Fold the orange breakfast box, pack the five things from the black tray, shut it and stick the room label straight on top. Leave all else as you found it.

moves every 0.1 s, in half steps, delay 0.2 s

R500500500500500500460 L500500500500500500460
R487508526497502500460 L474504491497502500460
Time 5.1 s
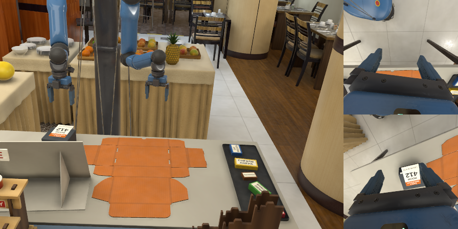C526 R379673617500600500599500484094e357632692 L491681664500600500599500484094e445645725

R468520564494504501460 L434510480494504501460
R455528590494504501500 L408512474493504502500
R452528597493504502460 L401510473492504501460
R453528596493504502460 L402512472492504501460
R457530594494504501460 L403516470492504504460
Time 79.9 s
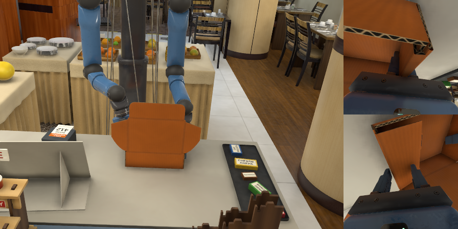C526 R469698573528592473596472503052e410645656 L527713573501591458600500504013e514645675

hold
hold
R498502499502500501496
hold
hold
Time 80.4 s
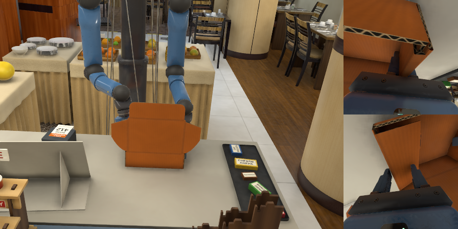C526 R469698572524593473597476503052e410645655 L527713573501591458600500504013e514645675

hold
R502510501502498501500
R503524503506498505500
R503534503508498509500
R502534501508498509500
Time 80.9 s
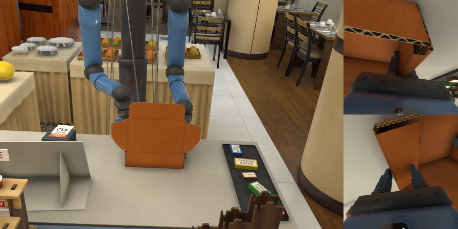C526 R469700573522594475597478503049e411645654 L527713573501591458600500504013e514645675

R499534502506498512496
R499534502506500515500
R497532500505500519496
R497532500505500522500
R497530500504500521500
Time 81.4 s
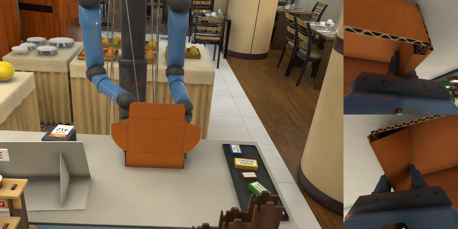C526 R468709574510598481600491503045e415644649 L527713573501591458600500504013e514645675

R497524500501500518500
R493516499499500517490
R488506498500500513500
R487502497501500508490 L496514502
R483500496501500506490
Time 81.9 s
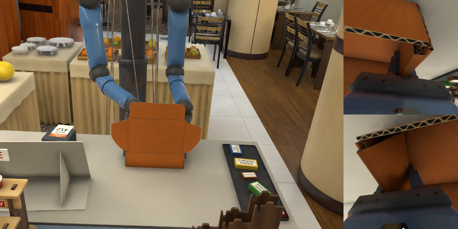C526 R467714574495598482600506503041e419643645 L527713573502591458600500504013e514645675

R480500499501500506490
R480500499501500506490
R483502499499500507490
R486502499499500507490
R491502498500502500490
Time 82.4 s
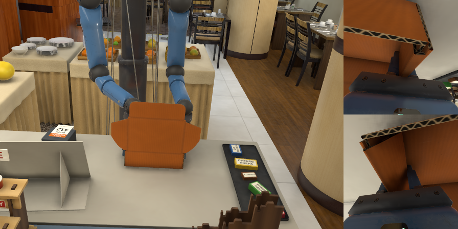C526 R465714574494598483600506504032e419643645 L526713573500591458600501504013e514645675

R496504499501502493490
R498504499499500492490
R498502499498500496490
R498500499500500500490
R501498498499500502490
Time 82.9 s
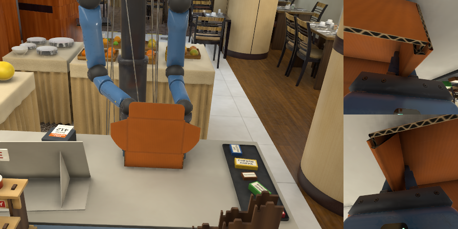C526 R464714574501599483600500503022e417644647 L526713573501591458600501503013e514645675

R501498498499500502490
R503500497499500502491
R504500498500500500492
R504498498500500500492
R503500500500500500492
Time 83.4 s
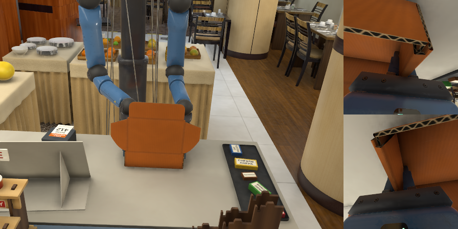C526 R464714574500598483600500503016e417644647 L526713573501591458600501504013e514645675

R504500498
hold
hold
R505498494487500500507 L500514503500500500507
R504494488473500499500
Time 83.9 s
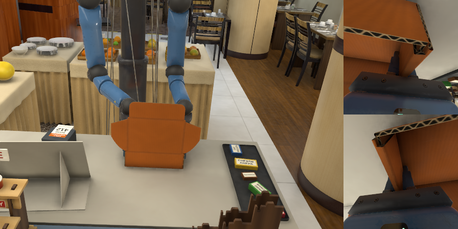C526 R464714574500599483600500503015e417644647 L526713573501591458600500504013e514645675

R505492484463500498500
R504492483460500498500
R504500488468500498500
R503512493481500498500
R503524497
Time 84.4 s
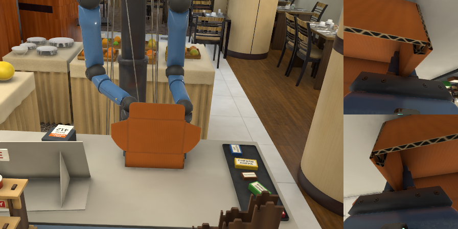C526 R464712571501591459600500503016e412645654 L527713573501591458600500504014e514645675

R501532498492500501500
R501538498
R500540500494500501507
hold
R498538499
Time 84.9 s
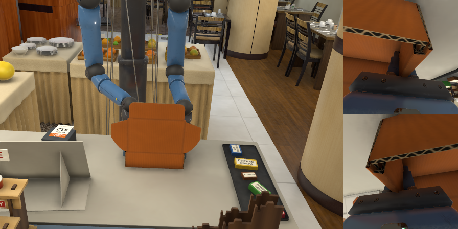C526 R465713570502590457600500503017e412645654 L526713573502591458600500504014e514645674

hold
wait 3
R500516500496500502515 L497514503499502502505
R499498502500500503500
R500494500499502502495
R501496498494500501500
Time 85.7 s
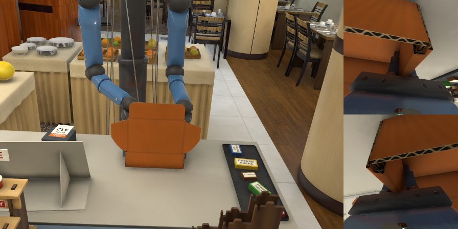C526 R465713571502591459600499504031e412645654 L526713573501591458600500504014e514645674

hold
hold
R498502499499502502495
hold
R500502497500500500496
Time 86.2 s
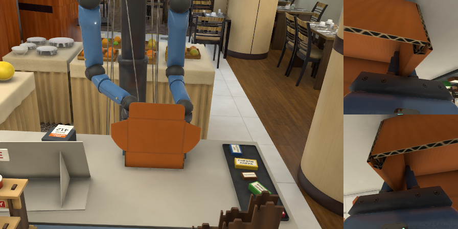C526 R465712571502591458600500504026e412645654 L527713573501591458600500504014e514645675

hold
R501502498500500500495
hold
R504502498500500500495
hold
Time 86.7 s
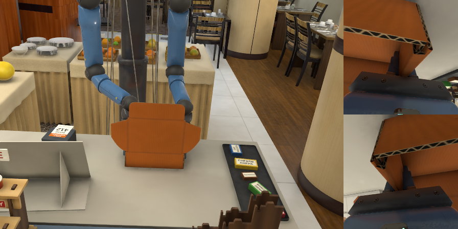C526 R464712571501591458600500503015e412645654 L526713573501591458600500504014e514645675

R504502498500500500496
R504502498500500500505
hold
R504502498502500501500
R503508503514500501500
R504512508524500502500
R503508503507500501500
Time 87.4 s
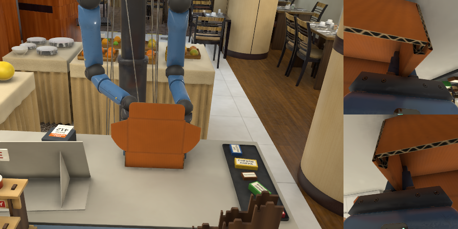C526 R464712571501591459600500503013e412645654 L526713573501591458600500504014e514645675

R503504493483500499500
R505510491477500500500
R505516494486500499500
R504526495
R503532497494500501500
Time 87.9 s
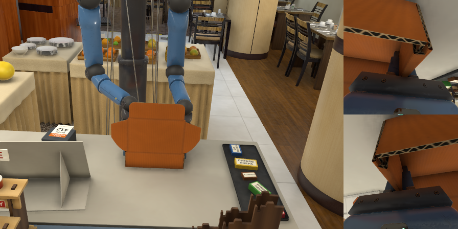C526 R464712571501591458600500504014e412645654 L527713573501591458600500504014e514645674

R503538497
R503540497
hold
hold
R503526497494500501515
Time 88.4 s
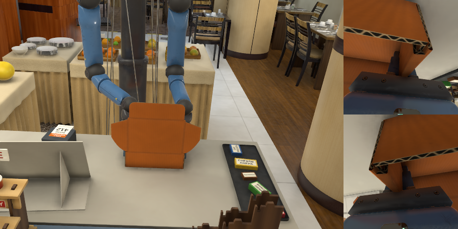C526 R464713571502590457600500503014e412645654 L527713573502591458600500504014e514645674

R503516497494500501505
R503514497
hold
R503514497494502501495
R500516497496502502495
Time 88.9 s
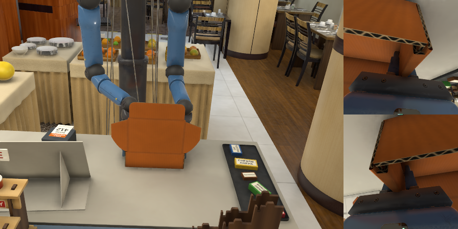C526 R464713571502590457600499504029e412645655 L527713573501591458600500504014e514645675

R500520497
R500524497495502503500
R500528497
R500530497
R500532497
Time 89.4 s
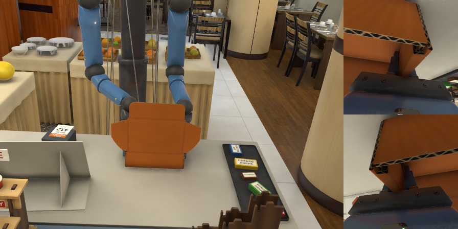C526 R465713570503590457600499504019e412645654 L527713573501591458600500504014e514645674

hold
R498524496
R498516496
R498508496
R501502496493502502495
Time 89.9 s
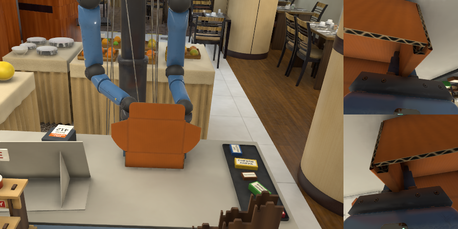C526 R465713571503591458600499504019e412645654 L527713573501591458600500504014e514645674

R501502496493502502500
hold
R501504498496502502495
hold
R504504498497500500496
